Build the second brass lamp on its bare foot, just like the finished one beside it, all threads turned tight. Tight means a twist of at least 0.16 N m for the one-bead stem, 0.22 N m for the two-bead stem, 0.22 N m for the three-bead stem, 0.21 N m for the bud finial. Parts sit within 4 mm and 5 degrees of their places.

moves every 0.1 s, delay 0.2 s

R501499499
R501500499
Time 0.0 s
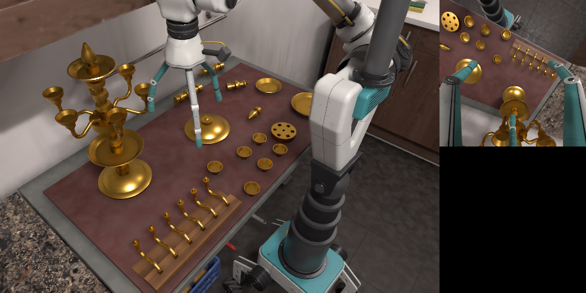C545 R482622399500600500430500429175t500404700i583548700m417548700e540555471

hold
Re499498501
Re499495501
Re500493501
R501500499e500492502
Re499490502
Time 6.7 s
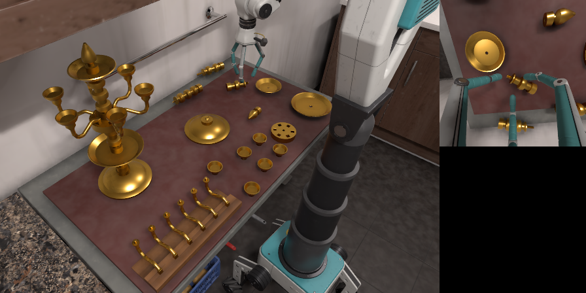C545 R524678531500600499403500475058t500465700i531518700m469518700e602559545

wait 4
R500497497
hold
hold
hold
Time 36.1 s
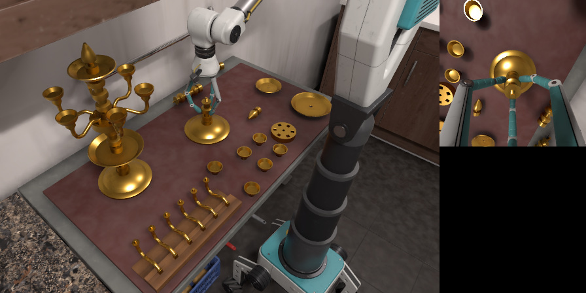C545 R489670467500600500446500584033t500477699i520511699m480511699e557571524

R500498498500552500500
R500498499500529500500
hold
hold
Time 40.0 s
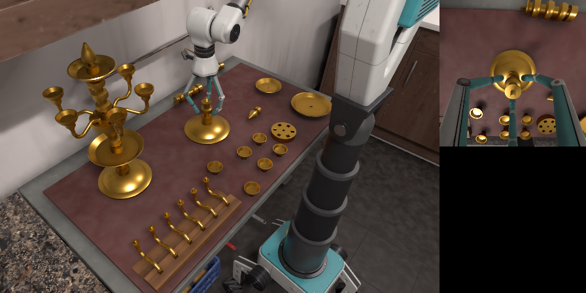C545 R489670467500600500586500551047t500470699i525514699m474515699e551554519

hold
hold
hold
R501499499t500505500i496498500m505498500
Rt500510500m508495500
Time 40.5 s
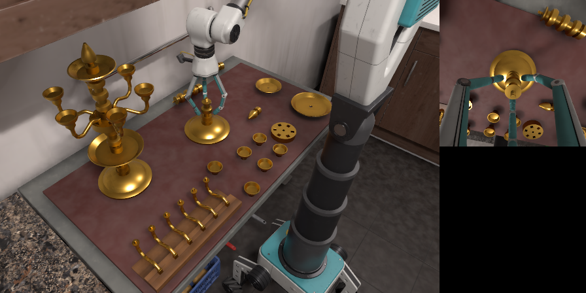C545 R489670467501600500581500559047t500470699i525514699m474515699e551554519

Rt500504500i496498500m504498500
Rt500504500i496498500m504498500
Rt500501500i499500500m501499500
R500499499500504500500t500512497i486492496m515491495
R500499499500524500500t500523492i473484489m529483488
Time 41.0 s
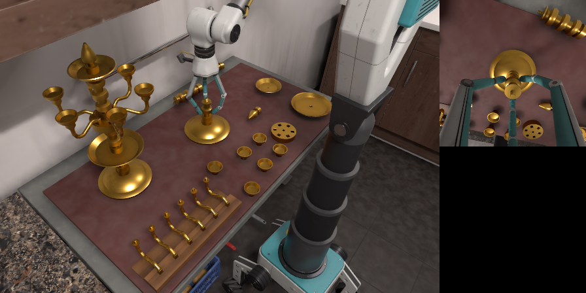C545 R489670467501600500581500559036t500476699i521512700m479512700e551554519

R500499499500546500500t500531488i463479483m538478482
R500498499501563500500e502505503
R500498499501570500500t500529489m535478483
R500498499501573500500i464480483
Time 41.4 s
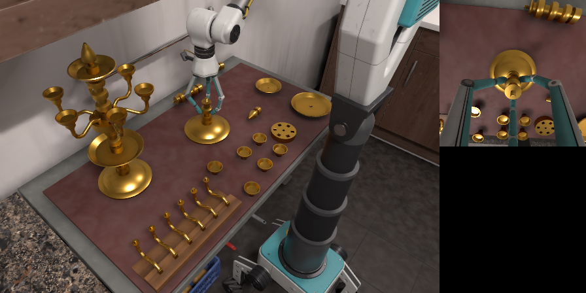C545 R489671467501600499597500523031t500479698i520511699m482512699e551556520

R500498499500574501500t500528490m535477483e503507503
R500498499500574501500
R501497498500574500500
R500498498500574500500
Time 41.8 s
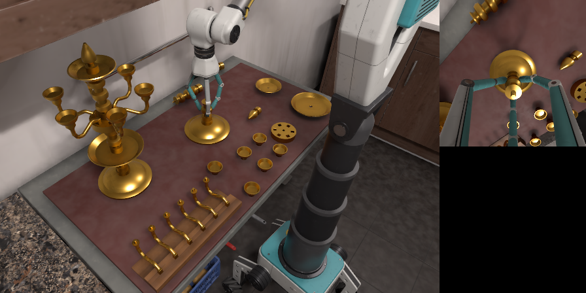C545 R489671467500600500588500453031t500479698i520511699m481512699e552558521

R500498498500574500500e504509503
R500498498500574500500
R500497498500574500500
R500497498500574500500e504509503
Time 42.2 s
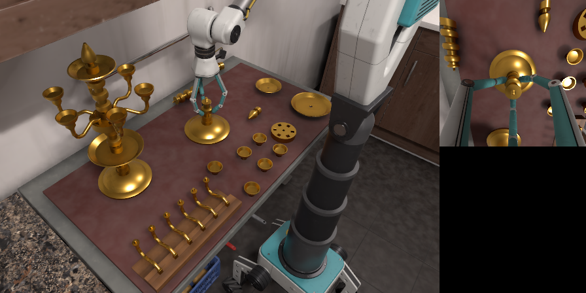C545 R489671467500600499525500403031t500479698i520511699m481511699e553561522

R500497498500574500500
R500497498500574500500
R500497497500571499500e502509501
R500497498500559500500
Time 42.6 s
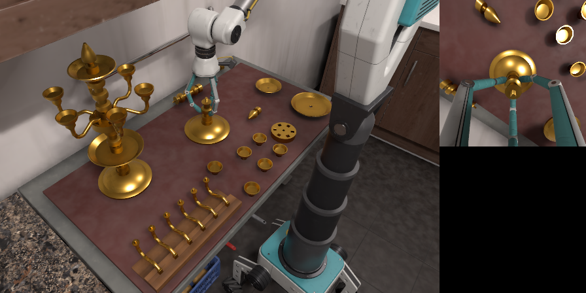C545 R489671467500600500445499417031t500479698i520511699m481511699e555564523

R500497498500546500500
R499497498500535500500
R499497497500530500500i462482483m534475483
R499497497500529500500
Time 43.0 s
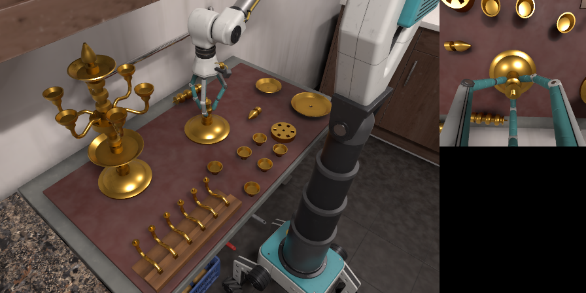C545 R489671467500600500404500471031t500478698i521510699m482512699e556568523

R500497497500528500500i461484483m532474483
R500497497500523500500
R499497497500517500500i460485483m531473483
R499497497500512500500
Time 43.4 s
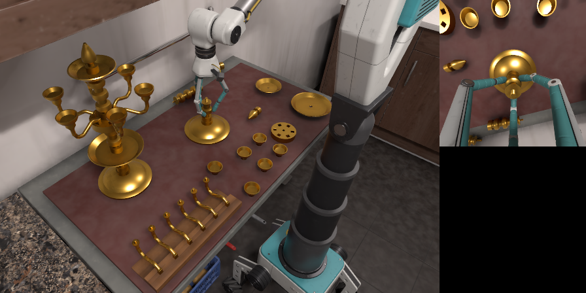C545 R489671467500600500400500498031t500478698i521509699m483513699e556569523

R500499498500497500500t500528490i459486483m530472483
Ri459487483m529471484
hold
Ri459487482m529471483
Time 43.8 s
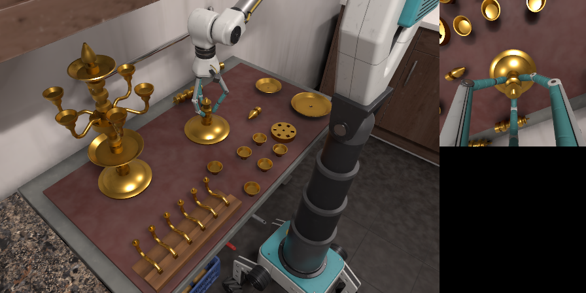C545 R489671467499600500400499504031t500478698i521509699m483512699e556570523

hold
Rt500517494i475491491m519483491
Rt500503499i496498499m503497499
Rt500499500i501500500m499500500
Rt500499500i501501500m499501500
Rt500499500i501501500m498500500
Rt500498500i501501500m498501500
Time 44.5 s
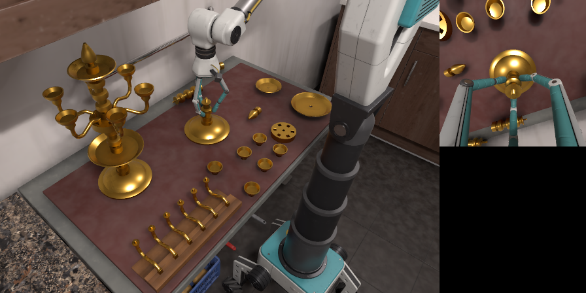C545 R489671467500600500400500503037t500476698i524511699m481514699e557570523

Rt500493500i504504500m493503500
Rt500492501i504505500m493503500
Rt500495501i503504500
Rm497500500
R500495499
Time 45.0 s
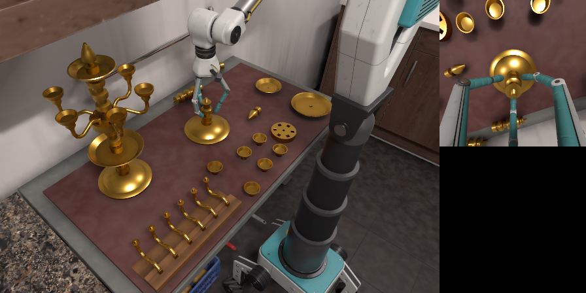C545 R489671467500600500400500503049t500469699i528515699m474516699e557570523

R500485499i499500500
R500470499
R501454499
R507448505e509468510
R518457519e523470519
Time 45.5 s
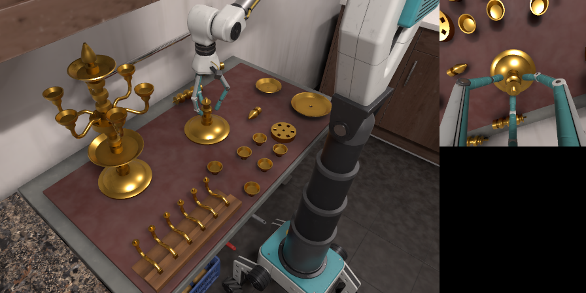C545 R489665468500600500400500503051t500468699i528516700m473516699e557566525

R527474530
R528493531
R522503524
R512505512
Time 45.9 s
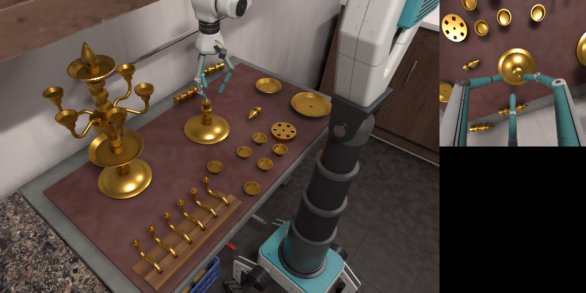C545 R493653472499600500400499503051t500468699i527516700m473516699e563559529

R505503504
hold
hold
hold
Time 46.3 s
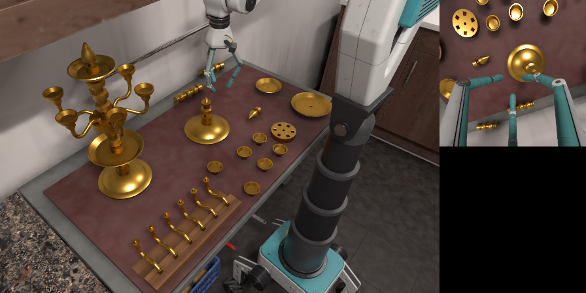C545 R499654479499600500400499503051t500468699i527516700m473516699e570559533

B497500500
B487499500
B472497500
B457496499
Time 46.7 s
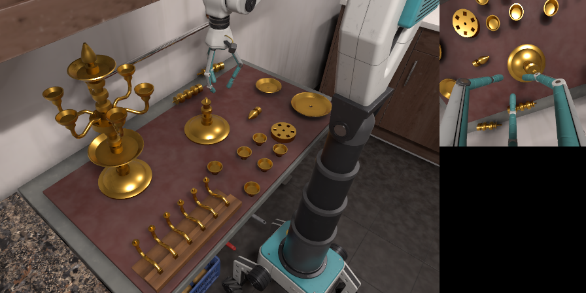C545 R500654479500600500400500503051t500468699i527516700m473516699e571559532

B447496499
B444496499
B449496499
B461497499
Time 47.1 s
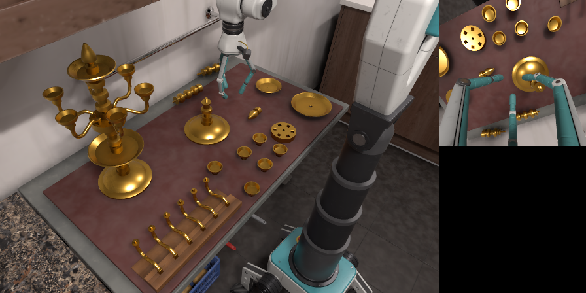C545 R514654467500600500400500503051t500468699i527516700m473516699e587559520

B478498500
hold
hold
hold
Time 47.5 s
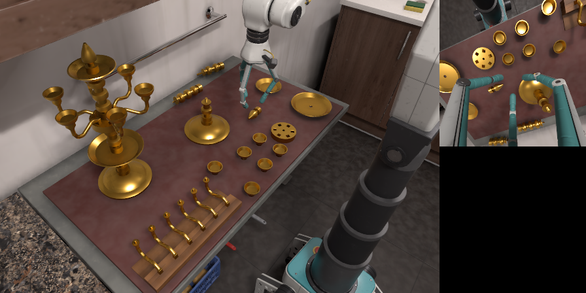C545 R525654458499600500400499503051t500468699i527516700m473516699e595559512

hold
hold
hold
hold
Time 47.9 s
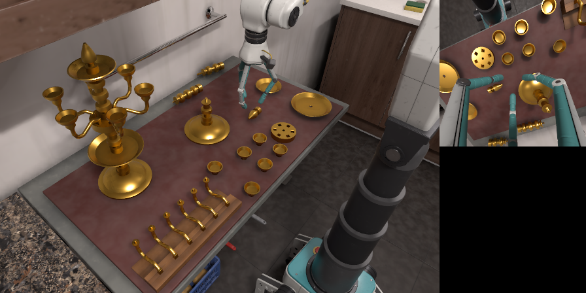C545 R524654458500600500400500503051t500468699i527516700m473516699e595559512

hold
hold
R510505504500503500500t500497500i503502500m497501500
R520512512500506500500t500491500i507504500m493504500
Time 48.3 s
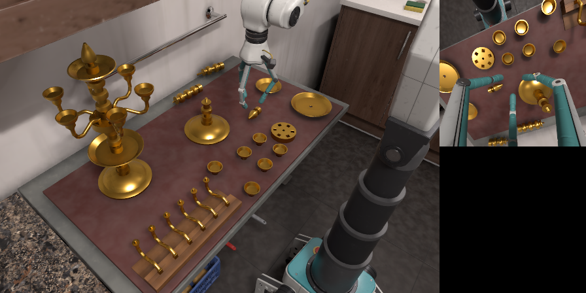C545 R524654458500600500400500503051t500468699i527516700m473516699e595559513

R538518524500511500500t500486500i512507500m488507500
R552520533500514500500t500484500i514508500m486508500
R563519541500516500500t500483500i515509500m485509500e569507525
R568517544500517500500t500483500i516509500m485509500
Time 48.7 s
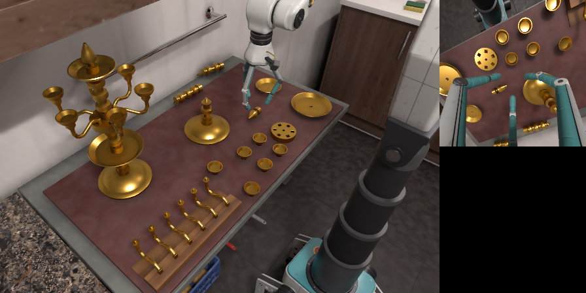C545 R531658463500600500401500511072t500457700i536521700m464521699e605562518

R570516545500516500500t500483500i516509500m484509500
R570516544500516499500t500483500i516509500m484509500
R570518544501516499500t500483500i515509500m485509500e586505506
R568521543501516499500t500483500i515509500m485509500e584504500
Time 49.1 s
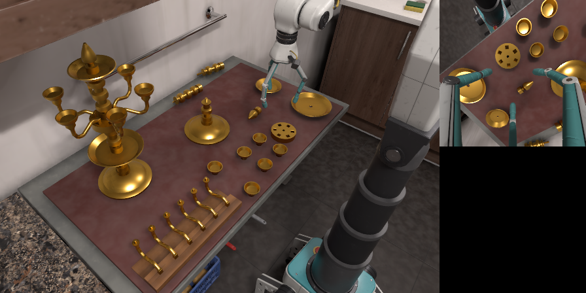C545 R553664478499600499404499529117t500435700i556532700m444532700e632564524

R565527541501517499500t500483500i515509500m485509500e579508494
R560533538500517499500t500487500i512507500m488507500e570510490
R548535530500514499500e552510490
R534533521501510500500m498501500
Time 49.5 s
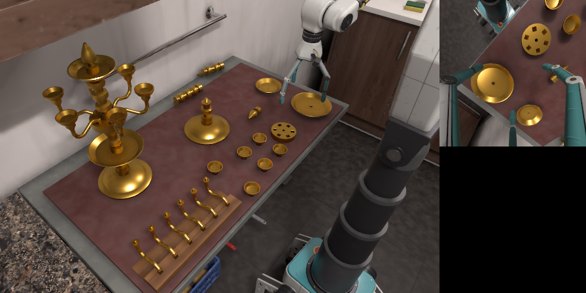C545 R576672493500600500411500547164t500411700i576544700m424544700e658567523

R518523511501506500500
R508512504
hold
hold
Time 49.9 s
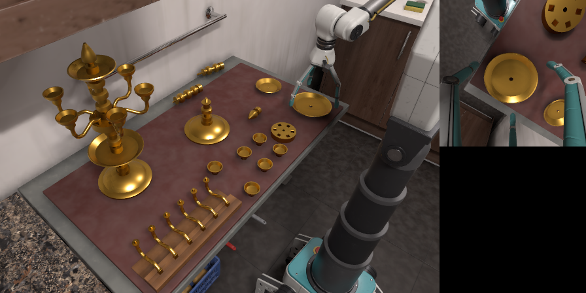C545 R587682500500600500417500556173t500407700i581547700m420547700e666569522

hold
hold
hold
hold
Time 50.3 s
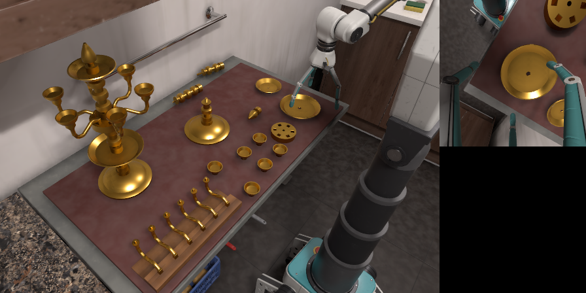C545 R587683500500600500418500557173t500407700i581547700m420546700e666569521

R494497497
R488497495
R483503493
R482512493
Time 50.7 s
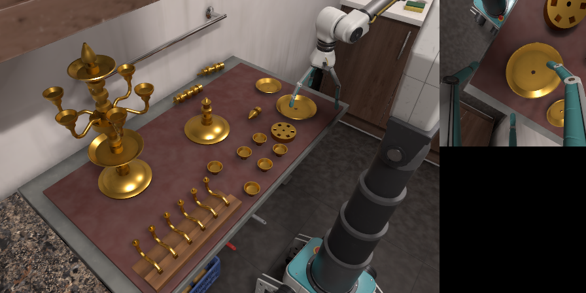C545 R586682500500600500418500557173t500407700i581547700m420546700e665570522

R487519494
R493521497
R498515498
hold
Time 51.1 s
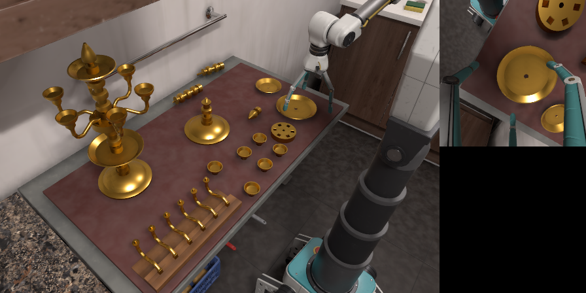C545 R581687498500600500418500557173t500407700i581547700m420546700e658573523

hold
Ri502500499
hold
hold
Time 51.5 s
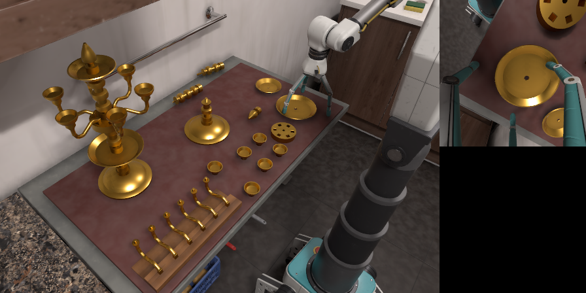C545 R581689499499600500418499557172t500407700i579546700m420546700e658574522

hold
R500488498i501500499
R497478497
R483477494e487490503
R470488491i500500501e470496504
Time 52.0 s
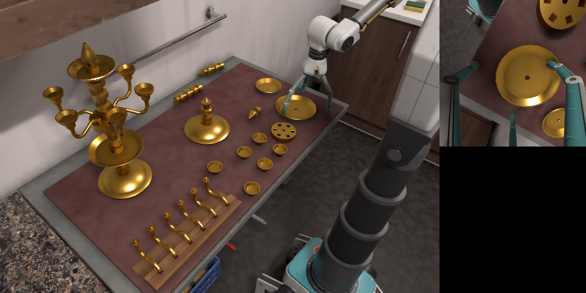C545 R581687498500600500418500557173t500407700i580546699m420546700e659573522

R470506491i500500501
R480519494
R493519497
hold
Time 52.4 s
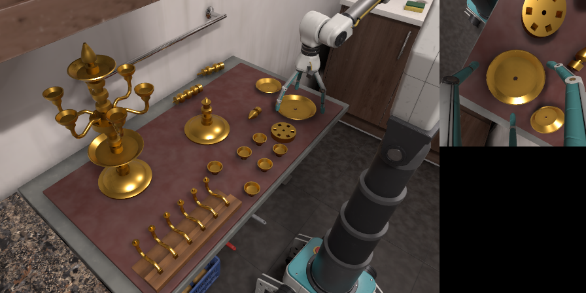C545 R572687496500600500418500557173t500407700i581546700m420546700e649573523

R501503499
hold
hold
hold
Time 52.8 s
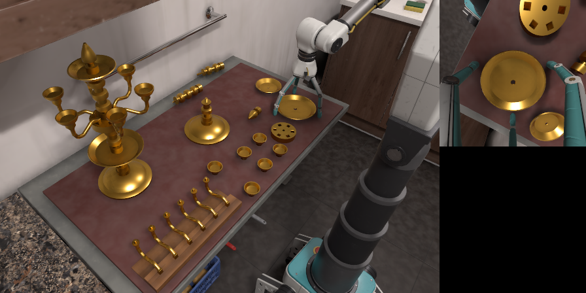C545 R572690496500600500418500557173t500407700i581546700m420546700e648575523

Rt500505500i495498500m505497500
Rt500511500i491495500m509494500
Rt500511500i490495500m510494500
Rt500511500i491495500m510494500
Rt500501500i498499500m502499500
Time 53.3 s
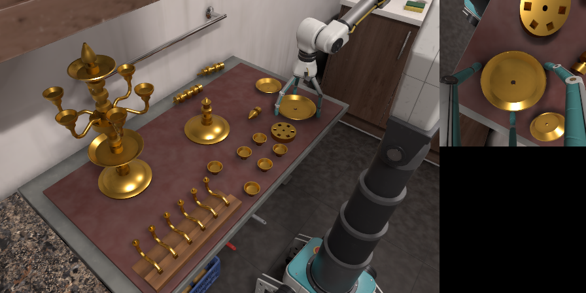C545 R572690496500600500418500557156t500416700i573542700m427542700e649575523

Rt500507501i489494502m510494502
Rt500516502i477487503m521488503
Rt500523502i468482503m530483502
R499492498
R497480498m529483502
R488465495
R474451490e484478504
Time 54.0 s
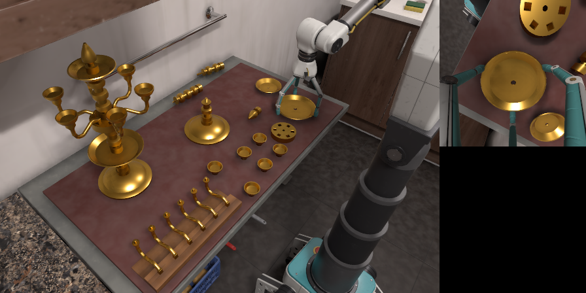C545 R572689496500600500418500557142t500423700i568540700m433538700e649574523

R458443484m530484502e467475504
R445444479500501500500e452477502
R437449476e444479499
R433456473e438481495
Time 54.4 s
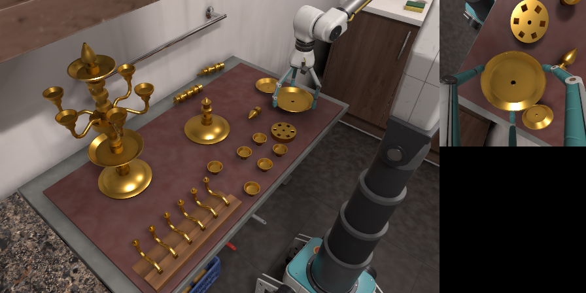C545 R563675493500600500418500557142t500423700i568540700m433538700e640568525

R431461473e434483490
R429466472e432486485
R427470472500501500500e432491480
R426474471e431492475
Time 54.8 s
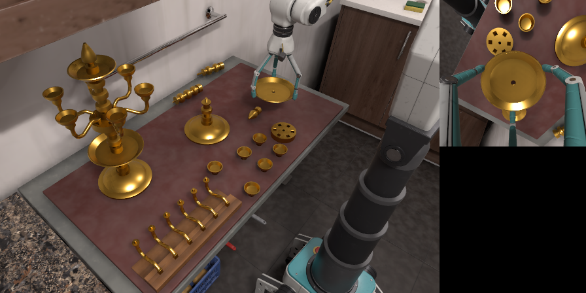C545 R545663486500600500418500558142t500423700i568540700m433538700e624563523

R425476471e434493471
R424479470e435497466
R425482471501501501500e436500461
R427487471e439501457
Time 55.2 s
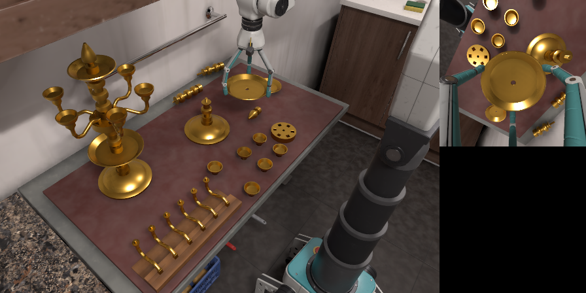C545 R520655478501600500419501558142t500423700i568540700m433538700e600560515

R438495475e449504460
R455505482e463509468
R475511489e480511481
R490508495e491508491
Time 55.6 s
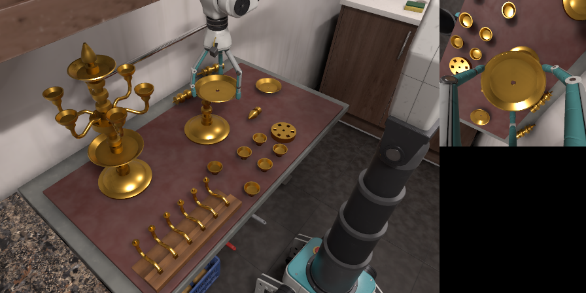C545 R496651469501600500419501559142t500423700i568540700m433538700e579560502

Re498504498
hold
hold
hold
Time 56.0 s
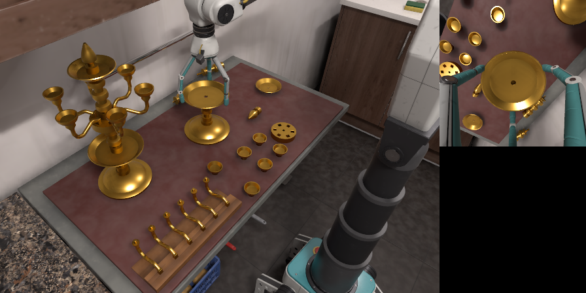C545 R489654467500600500419500559142t500423700i568540700m433538700e574563497

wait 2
R500498499
R500499499
hold
R501499499
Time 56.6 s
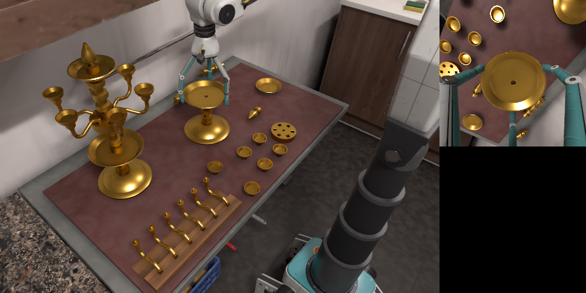C545 R489654467500600500419500559142t500423700i568540700m433538700e574563497

hold
hold
hold
hold
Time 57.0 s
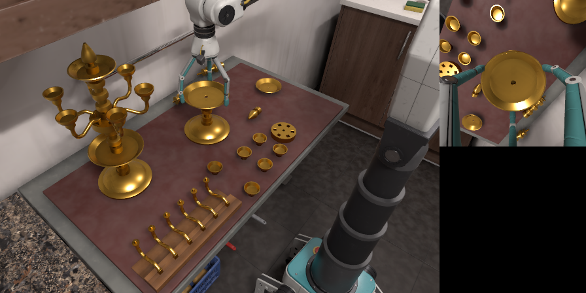C545 R490655467500600500419500559142t500423700i568540700m433538700e575563497

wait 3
R500498498
R500500498
R500501498
R501502498
R500503498
R501504498
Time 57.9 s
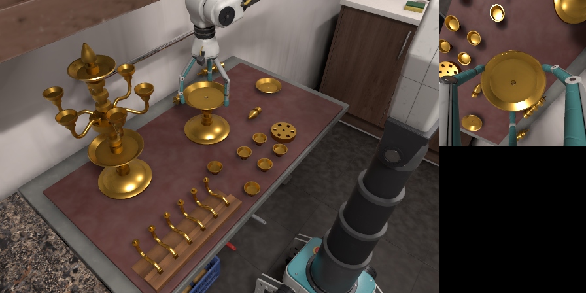C545 R490656467500600500419500559142t500423700i568540700m433538700e574564497

R500504499
R500504499
Rt500521502i470484502m530485502
hold
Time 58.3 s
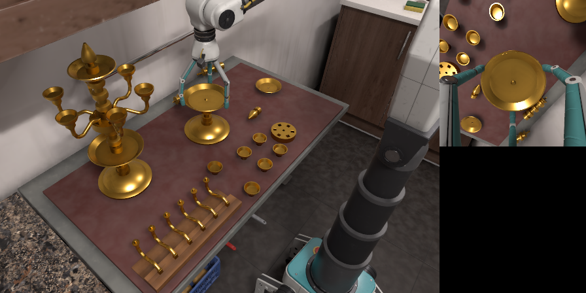C545 R490658467500600500419500559142t500423700i568540700m433538700e574565497

hold
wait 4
R501499498t500511501i485492502m515492502
Rt500499500i500500501m500500501
Ri501500500m499500500
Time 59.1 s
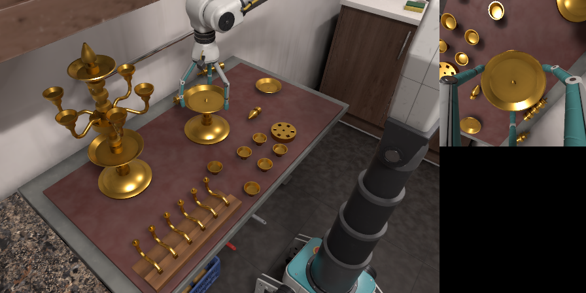C545 R490659467500600500419500559142t500423700i568540700m434539700e574566497

Rt500498500i501500500m499501500
Rt500498500i501500500m499501500
Rt500497500i502501500m498501500
Rt500492500i507504500m494503500
Ri506503500m494503500
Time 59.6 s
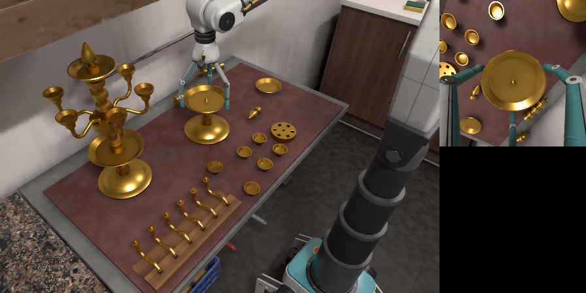C545 R490659467500600500419500559149t500420700i571541700m431540700e574566497

Rt500495500i503501500
Rm498501500
R500493498m499500499
R500482498
R500477499e501486502
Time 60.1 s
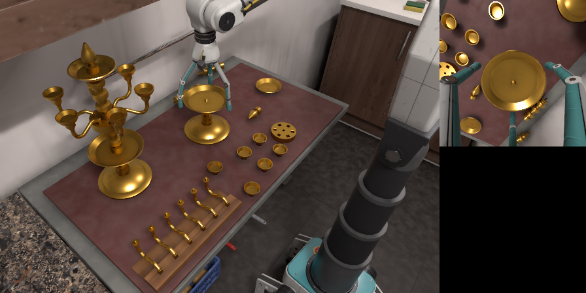C545 R490659467500600500419500559163t500412700i577544700m424544700e574566497

R500481499
hold
hold
R500499498
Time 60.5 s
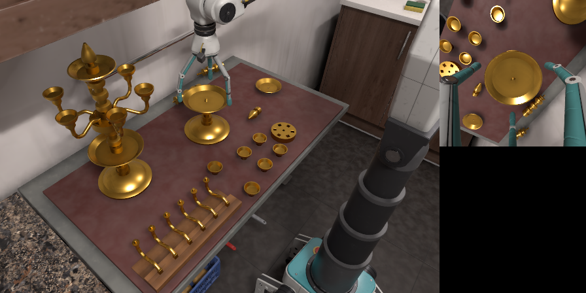C545 R490653467500600501419500559163t500412700i577544700m424544699e575562497

hold
R501498500t500502499i499500499m503499500
R503492508501494500500t500507499i494497499m508496500
R506485519502486501500t500511500i491495500m511494500
R510479532505471502500t500513500i490494500m510494500
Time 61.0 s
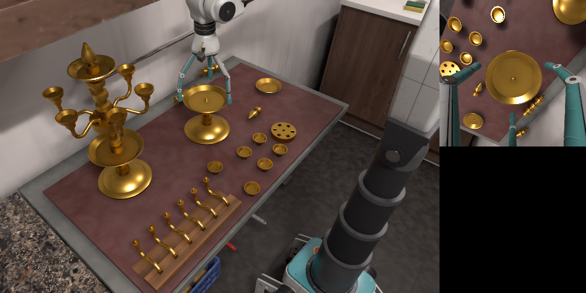C545 R490652467500600501419500558157t500415699i574543699m427542699e575562498

R513478542508458502500t500513500i489494500m510494500e523482521
R513483549511448502500t500512500i490494500m511494500e525484521
R512489553513443500500t500513500i490494500m511494500e526487520
R511498556514441499500t500513500i489494500m511494500e526492519
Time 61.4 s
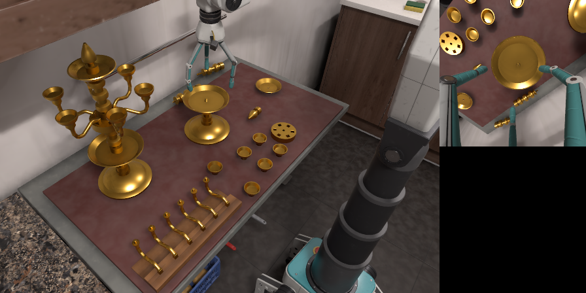C545 R493646480496600507402495521125t500432699i561535699m441534699e582556504

R510505558515441497500t500512500i490494500m511494500e526496518
R509513561516441495500t500512500i490494500m511494500e523498515
R508519562517441494500t500512500i490494500m510494500
R508527563518441492500t500512500i490494500m510494500
